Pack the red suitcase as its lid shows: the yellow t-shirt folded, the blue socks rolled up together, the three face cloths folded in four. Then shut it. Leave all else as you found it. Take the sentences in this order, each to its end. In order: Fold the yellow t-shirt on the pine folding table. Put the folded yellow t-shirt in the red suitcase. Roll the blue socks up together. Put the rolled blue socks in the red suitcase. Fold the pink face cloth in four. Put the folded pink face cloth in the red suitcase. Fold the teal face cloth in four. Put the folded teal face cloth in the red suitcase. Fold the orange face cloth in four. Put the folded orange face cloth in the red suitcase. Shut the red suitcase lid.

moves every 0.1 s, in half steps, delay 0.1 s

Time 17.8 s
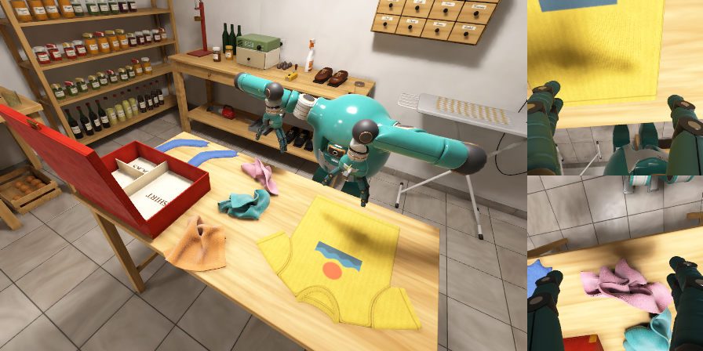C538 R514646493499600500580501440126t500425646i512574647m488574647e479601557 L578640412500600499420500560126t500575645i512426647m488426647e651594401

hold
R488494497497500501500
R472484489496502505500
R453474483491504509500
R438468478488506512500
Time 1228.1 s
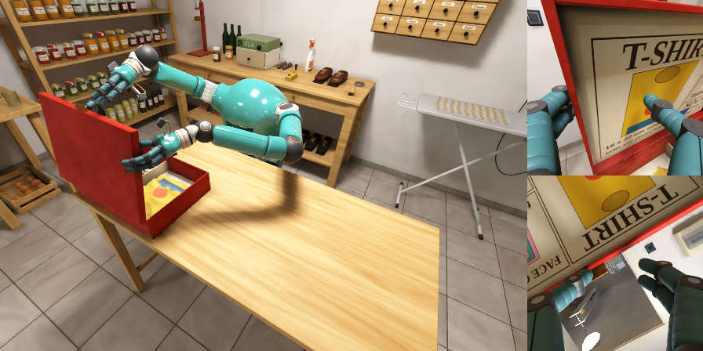C538 R387574418465530411577455455056t500463646i512536646m488536647e376582532 L412600391419508441442509581070t500544645i512457647m488457646e530617437

R511506518502502496500e497492512 L504506520497502496500
R509506519500502496500 L502506519497502496500
R509506519500504496500 L504506520495502496500
R509506519503504495500 L504506520495502496500
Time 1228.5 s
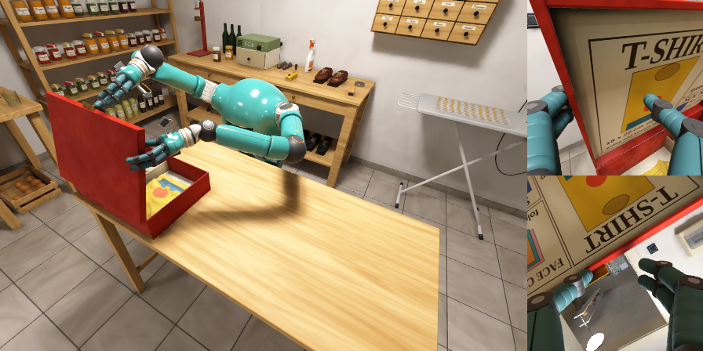C538 R389576422464531412574453453056t500463646i512536646m488536647e375581534 L414601394419508442443513581070t500544645i512457647m488457646e532617437

R511506518 L504506520497502496500
R511508518500502496500 L504506520497502496500
R509508519500502496500 L506508520495502496500
R509508519502504496500 L506508520495502496500
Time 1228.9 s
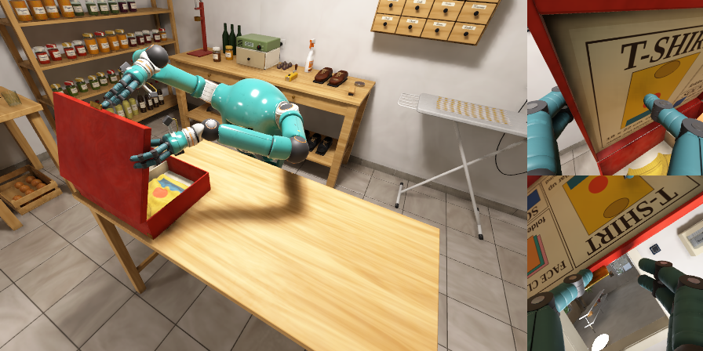C538 R391577426463533413572451451056t500463646i512536646m488536647e374581536 L415602397418509443445517581070t500544645i512457647m488457646e535617437

R509508519502504496500 L504508520495502496500
R509510518501502494500 L504508520495502496500
R509510518501502494500 L506508520495502496500
R508510517502502496500 L506508520495502496500
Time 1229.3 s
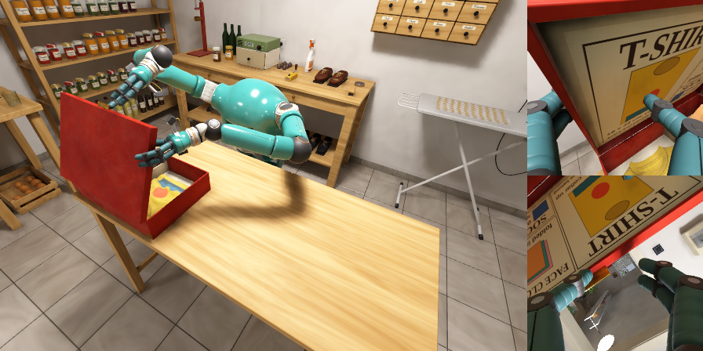C538 R394579431462536414569448449056t500463646i512536646m488536647e373581537 L417604401418509444446523581070t500544645i512457647m488457646e538617437

R508510517502502496500 L505508518495502496500
R508512517500504496500 L504508520495502496500
R508512517500504496500 L506508520495502496500m500506500
R508512517502502496500t500499499 L507508519495502496500
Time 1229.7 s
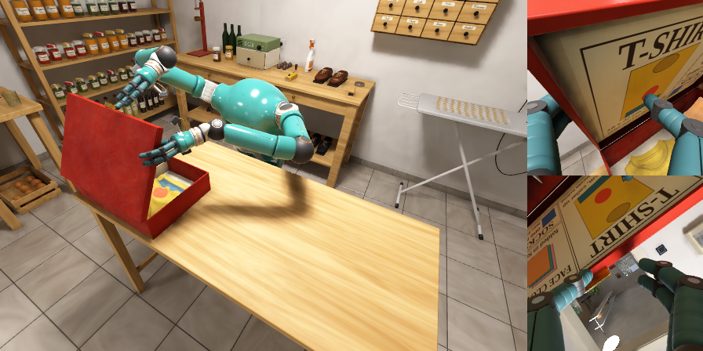C538 R396581434461537415566447447056t500463646i512536646m488536647e373581538 L419605403418509444448527581070t500544645i512457647m488457646e539617437

R508514517502502496500e498494510 L507510519495502496500e510492502
R508514517500502496500 L505510518496502494500
R508512517500502496500 L505510518
R506510511502502496500t500498501 L505508513497500496500
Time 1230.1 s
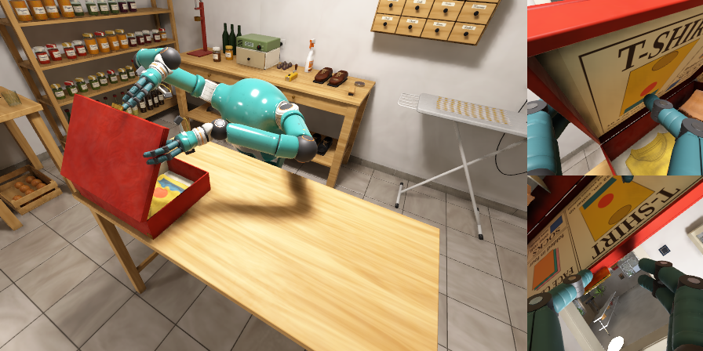C538 R397584438461538416564445446056t500463645i512536646m488536647e372580540 L420607406417510445450531581070t500544645i512457647m488458647e542616437

R503508508502502496500 L504506511m500505500
hold
hold
L498502504m500504500
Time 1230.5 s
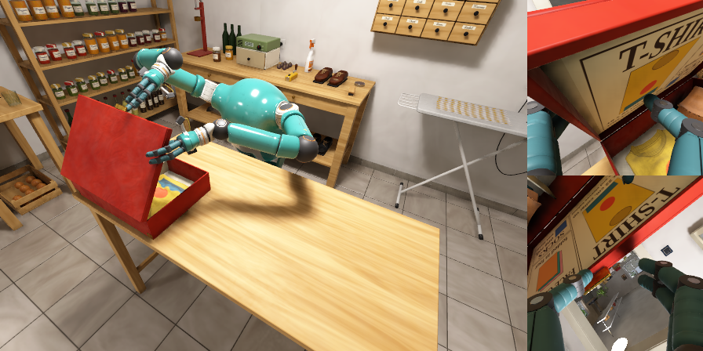C538 R398585440461540417562445444056t500464645i512536646m488536647e372580541 L421608408417511445450532581070t500544645i512457647m488458647e543616437

Rt500498501
Lm500503500
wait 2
R497500496500502496500 Lt500508500i500492500m500494500
R497498496502506490500t500497500 Lt500513500i500487500m500487500
R495496496505508485500 L499502502m500485500
R495492496505510480500t500499500 L501500498500500500500t500506500m500488499
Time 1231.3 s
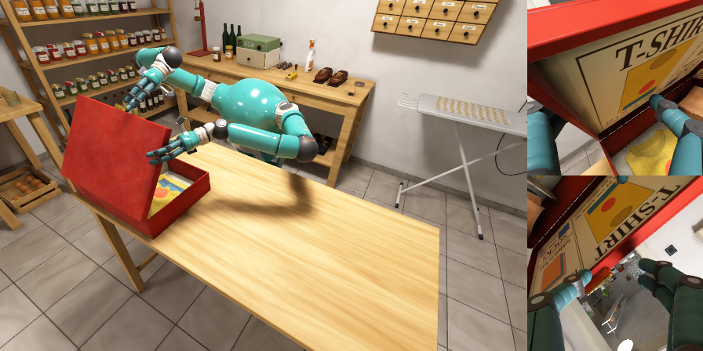C538 R398585439460544420556442441058t500461646i512536646m488536647e373580539 L421608408417511445451532581092t500555645i512446647m488446647e543616437

R496490498505510480500t500501500 L503500499m500493499
R496492498505510480500t500502500 L503500499
R495494497505512480500
R495496497507512481500 L501500498m500503500
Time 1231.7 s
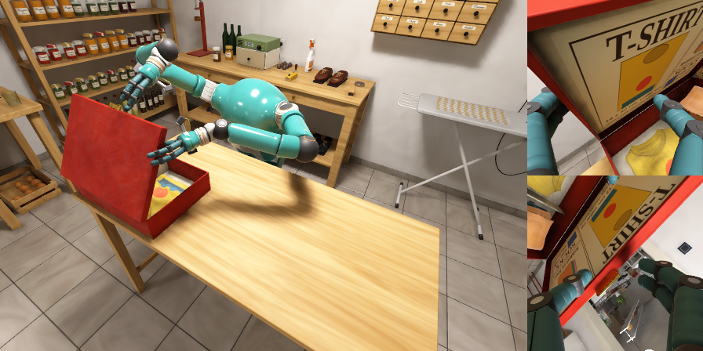C538 R397583439461552424543437435057t500462646i512536646m488536647e374579537 L421608408417511445451532581098t500557645i512444647m488440646e543616437

R495496497507512481500 Lm500504500
R493496497507514481500 L504500497
R493496497505514480500 Lm500503500
R493496497505514480500 Lm500503501
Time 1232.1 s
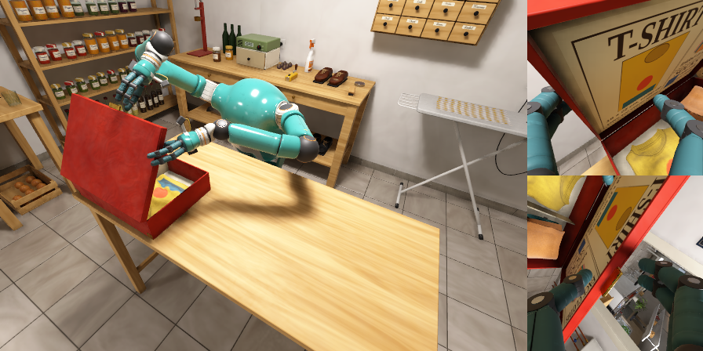C538 R395583438462561431527436429056t500463646i512536646m488536647e377578534 L422608407417511445451532581097t500557645i512444647m488442646e544616437

R495498497507512481500 L500500500m500503501
R495498497506512483500 L503500499
R493498497506514483500 Lm500504500
R493500497506516483500 L503500499m500503500
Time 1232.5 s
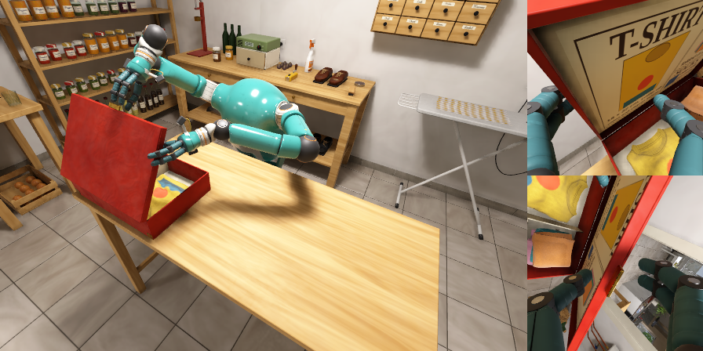C538 R394583438465569437511436424056t500463646i512536646m488536647e380577532 L422608407417511445451532581096t500557645i512444647m488443647e544616437

R493500497506516483500
R492500498508516484500 L501500498
R492500498506516483500 L501500498
R493502497506516483500
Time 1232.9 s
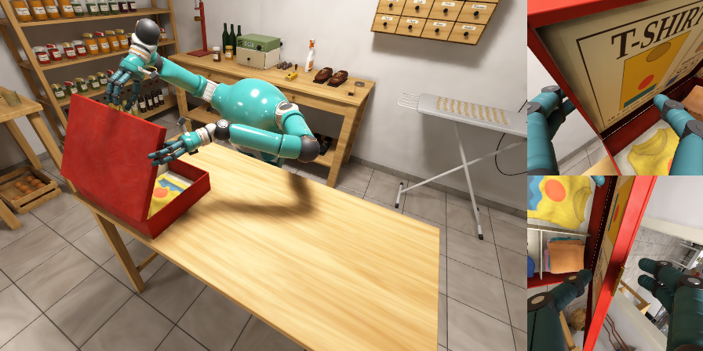C538 R392583437467577445493440420056t500463646i512536646m488536647e384576528 L422608407417511445451532581096t500557645i512444647m488444646e544616437

R492502498507516485500 L503500499
R494500499507516485500
R492500498507516485500 L503498499m500501500
R493502497507516485500 Lm500499500
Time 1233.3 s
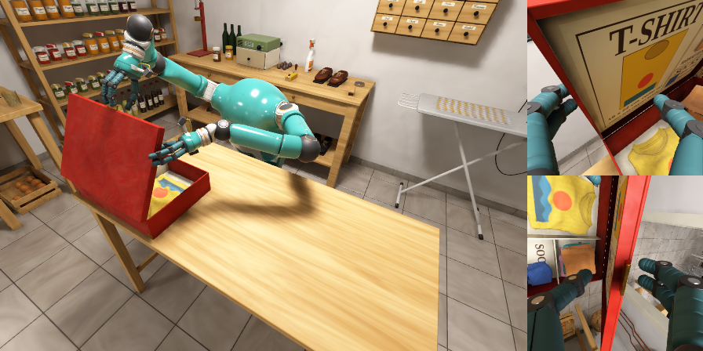C538 R391583437470583452477445420056t500463646i512536646m488536647e388575525 L423608407417511445451532581095t500557645i512444647m488445647e545616437

R492502498507518485500 L502500496
R494502499507518485500
R496502500505514489500 L503500499m500499500
R496500500503510493500
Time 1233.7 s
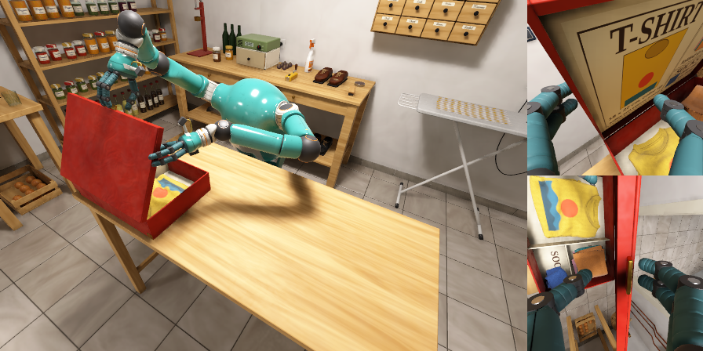C538 R389584437474588460461453421056t500463646i512536646m488536647e394575521 L423608406417511445451532581096t500557645i512444647m488445647e545616437

R497500501502504496500
hold
hold
hold
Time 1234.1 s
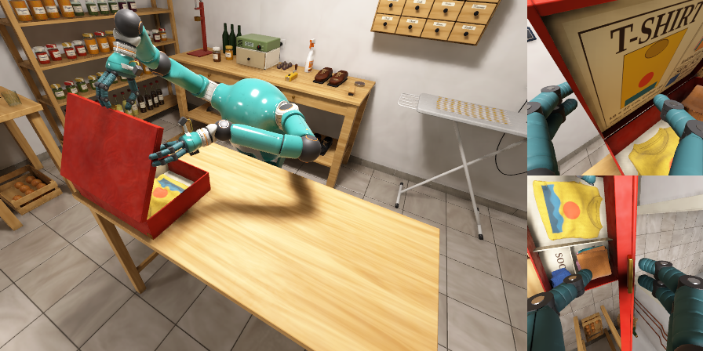C538 R389584437475589462458455422056t500463646i512536646m488536647e395574520 L423608406417511445451532581096t500557645i512444647m488444647e545616438

R503504504t500509500i500492500m500492500 L511500496i500501500
R505508509t500512500i500488500m500488500 L521500492
R506510511t500512500i500488500m500488500e480500515 L529500494
R506508511501500498500t500502499i500499499m500499499 L532498497
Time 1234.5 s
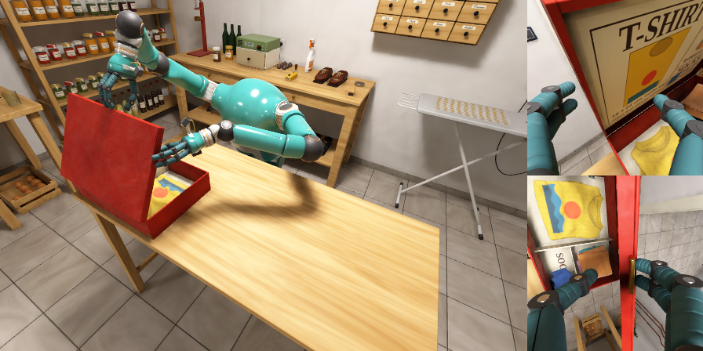C538 R389585438475589462458454422040t500472646i512529647m488529647e394575521 L426608405417511445451532581096t500557645i512444647m488444647e547616438

R505506509t500507497i500496498m500496498 L532496506
Rt500516493i500489496m500489496 L531496514
R503502504t500523490i500482494m500482494 L532496521
R503502504t500516493i500486496m500486496 L534494527
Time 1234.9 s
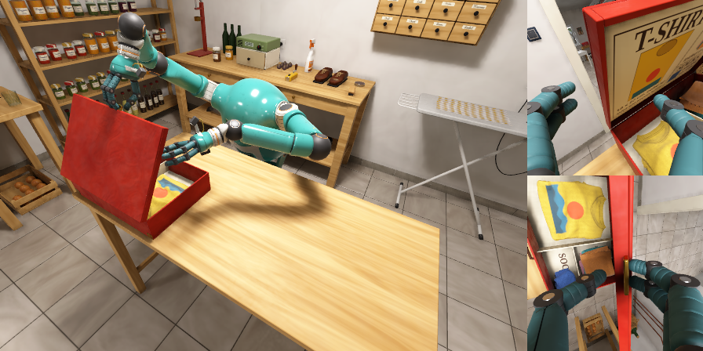C538 R390586440475589462457455422012t500489639i512518643m488518643e391575523 L434607408417511445451532581096t500557645i512444647m488444647e556614440

Rt500514495i500485496m500485496 L535492529
R501502503t500507499i500490498m500490498 L535492529
Rt500502502i500495500m500495500 L534496527
R499502502500502500500t500498503i500498501m500498501 L533496524
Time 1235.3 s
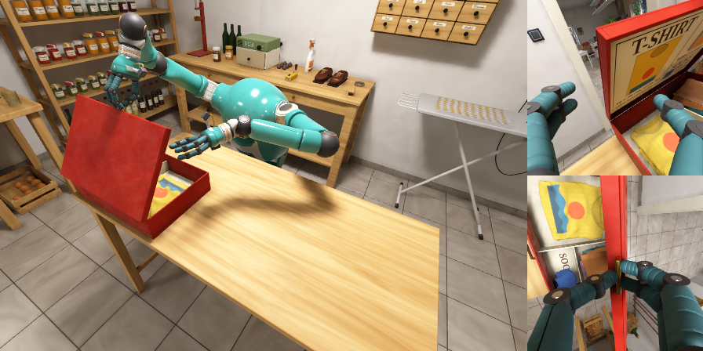C538 R391586440475589462458455422002t500494639i512513643m488513643e390575523 L442605414417510445451533581096t500557645i512444647m488444647e564613443

Rt500496503i500501501m500500501 L533498520504500497500e535480519
R498504499i500500501m500500501 L533498515504498495500
R500504500t500497502i500501501m500501501 L534498512507496494500
R501502503t500496502i500501501m500501501 L535498510507496494500
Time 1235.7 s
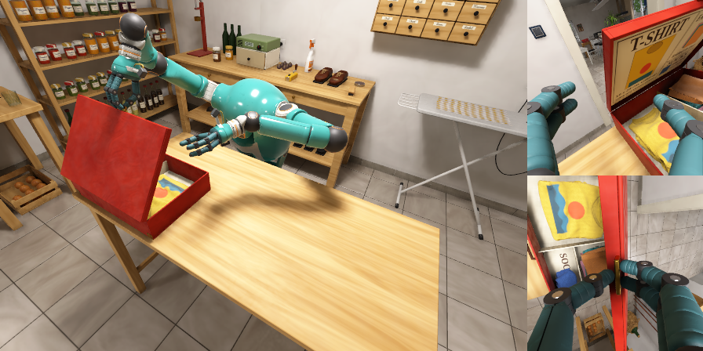C538 R391587440475589462457455422006t500490642i512514644m488514645e390575523 L448605418418513444450532581096t500557645i512444647m488444647e569610446

Rt500490503i500506502m500506502 L536498508508496493500
R500502500i500507502m500507502 L535500505508496493500
Ri500507503m500507502 L521500503
Ri500506502
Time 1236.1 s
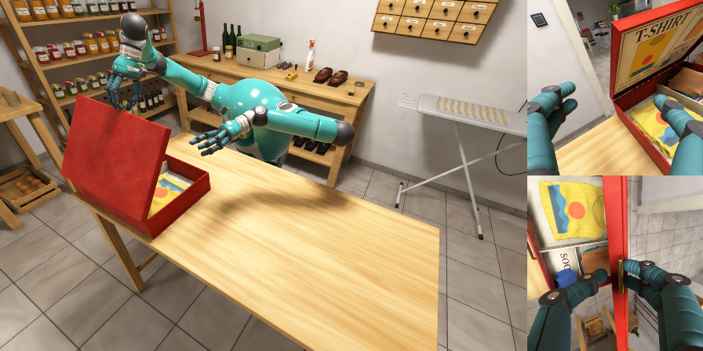C538 R391586441475589462457455422020t500481645i512518646m488518646e390575523 L456605419420520443449530581096t500557645i512444647m488444647e575606450

Rm500501500
R498502499m500498499
hold
L500500500
R501500498i500498500m500498500
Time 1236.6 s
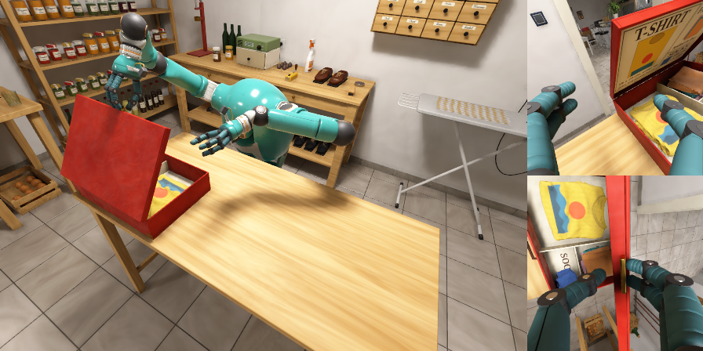C538 R391586441475589462457455422024t500480645i512522647m488521647e390575524 L456605419420520443449530581096t500557645i512444647m488444647e576606451

hold
Ri500497499m500498500
Ri500497499 L505500498
R501502503 L514500498503498499500
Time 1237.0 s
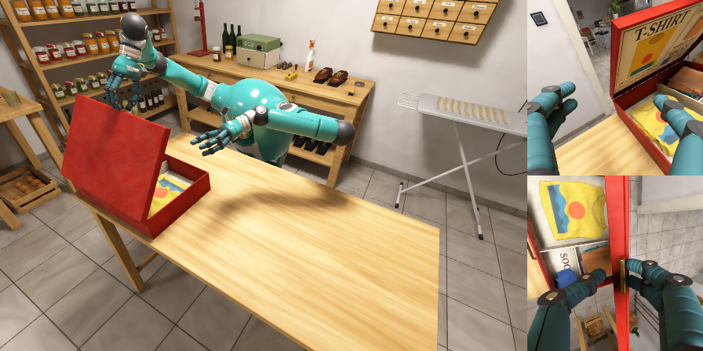C538 R391586441475589462457455422023t500480645i512521647m488520647e390575523 L456605419420520443449530581096t500557645i512444647m488444647e576606451

R504504506m500498499 L523502498504498497500
R505506509i500498499 L528502497504498495500
R505508509499500502500 L529502496504498495500
R505510509i500498500 L529500496506498496500
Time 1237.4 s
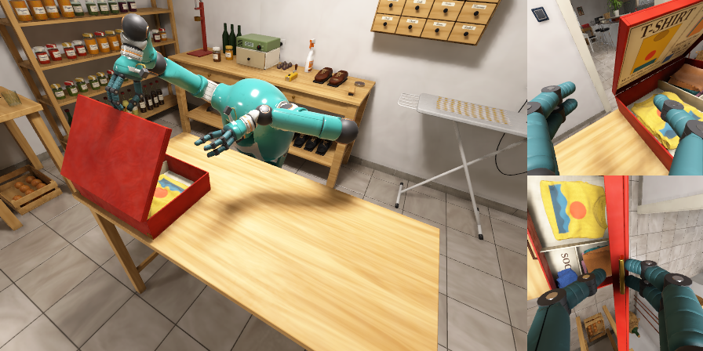C538 R391587442475589462457455422022t500480645i512519646m488519647e389576524 L460606419422523442449529581096t500557645i512444647m488444647e580605454

R505512509i500499500 L528500497506498496500
R505512509m500499500 L526500497504498495500
R505514509500500500500m500501500 L524502496504498495500
R505516509i500500501 L522502495506496496500
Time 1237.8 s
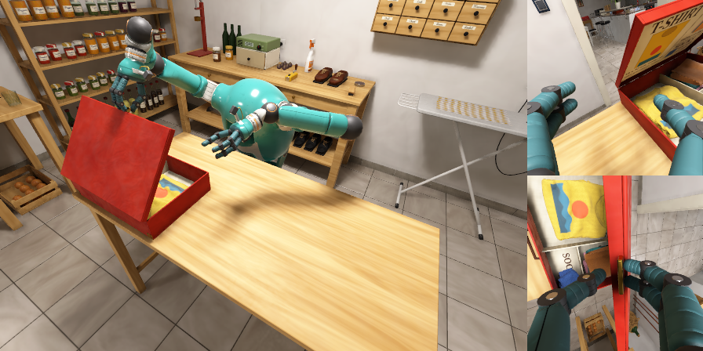C538 R393589444474588461457454422021t500480645i512518646m488518646e386577526 L466606418423528442449527581096t500557645i512444647m488444647e584603458

R507518510500500500500i500501501 L521500497506496496500
R505518509 L520500496504498495500
R505520509500500500500i500503502 L520502496504498495500
R507524510 L520502496504498497500
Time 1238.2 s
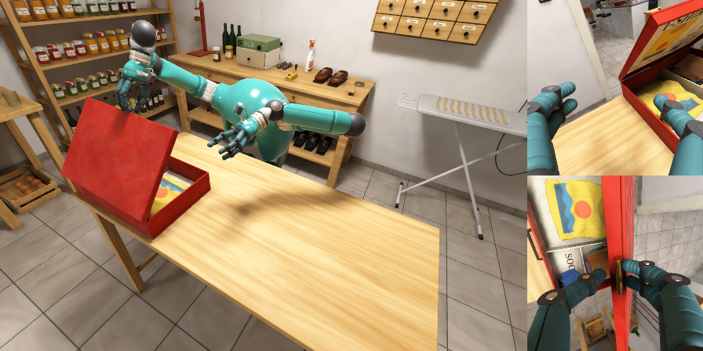C538 R394591446474588460458453423021t500480645i512517646m488519646e383578528 L471606417425532442448525581096t500557645i512444647m488444647e587602461

R508526512499500502500i500504502 L518500495504498497500
R508528512 L518502495
R506530511499502502500i500506503 L515502496504498497500
R507526514i500504502 L510502498
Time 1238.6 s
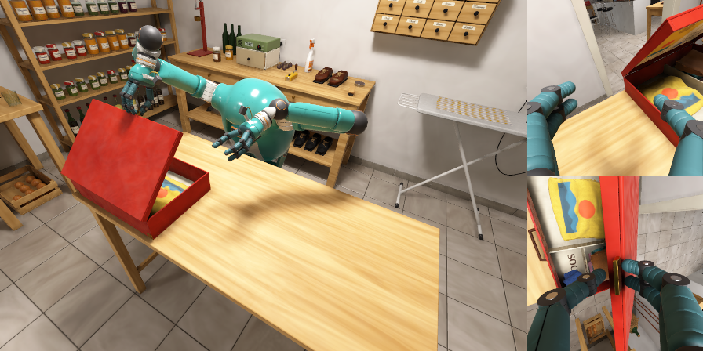C538 R396595450473587459458451424021t500480645i512518646m488519646e379580530 L475606417427535442447525581096t500557645i512444647m488444647e590601464

R509522518497500501500 L505498498
R509520518497500501500i500499499 L503498499501500498500
R508522515499500502500i500498498m500499500 L500500500
R507522514499500502500
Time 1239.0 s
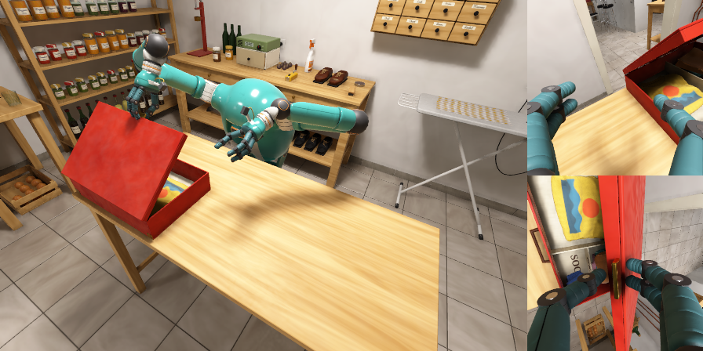C538 R398600453472586457458449425024t500480645i512521648m488520646e375582533 L477606416428537442447524581096t500557645i512444647m488444647e591601465

R507522514497500501500i500498499m500498500
R508522515496500503500m500498501e490502513
R508522512e491500514
R508522512497502501500
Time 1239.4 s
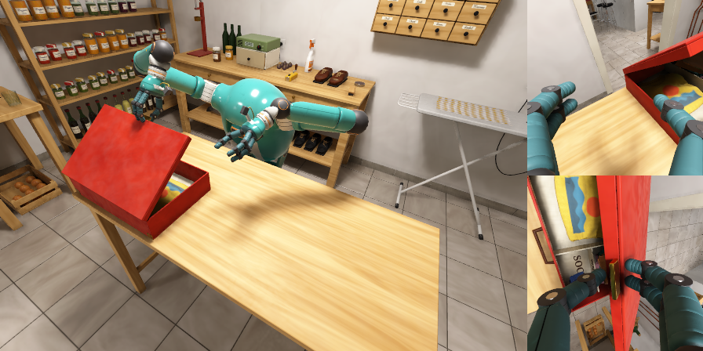C538 R399605456470585456459447426022t500480645i512520647m488519647e373583535 L477606416428537442447524581096t500557645i512444647m488444647e590601464

R508524512497502501500
R507524514496500503500
R506524511496500503500m500499499
R506524511496500503500
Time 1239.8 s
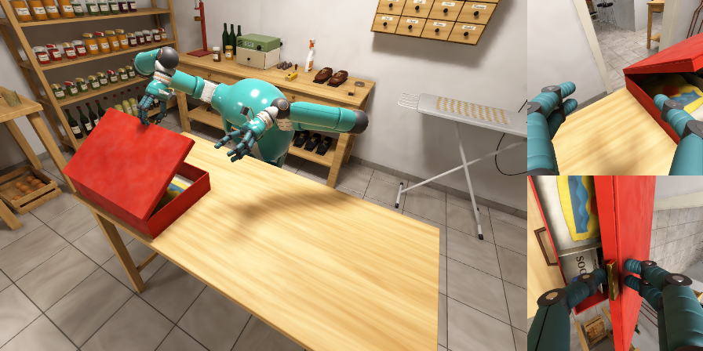C538 R401610459469583454460444427022t500480645i512519646m488519647e371584537 L477606416428537442447524581096t500557645i512444647m488444647e590601464

R505520509
R504516506
R503510504500500500500
hold
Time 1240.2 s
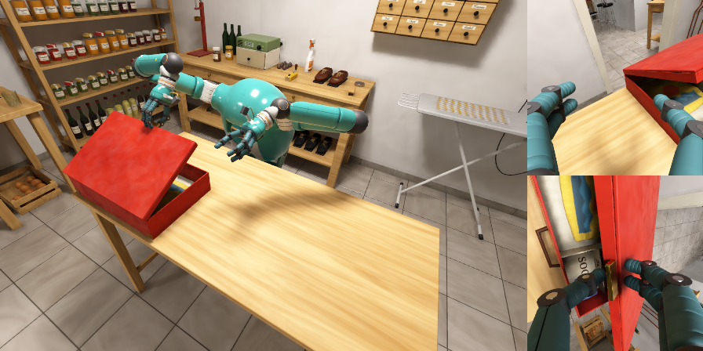C538 R402614461468582452460442428022t500480645i512519646m488518647e369586538 L477606416428537442447524581096t500557645i512444647m488444647e590601464

hold
Rm500501500
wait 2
R501506503497500501500
R502512505
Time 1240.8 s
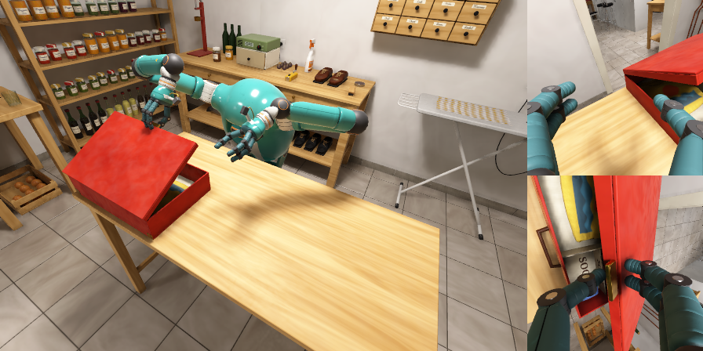C538 R402614461468582452460442429022t500480645i512519646m488519647e369586539 L477606416428537442447524581096t500557645i512444647m488444647e590601464

R503518508496502503500
R505520509496502503500
R505522509496500503500
R502522510496500503500
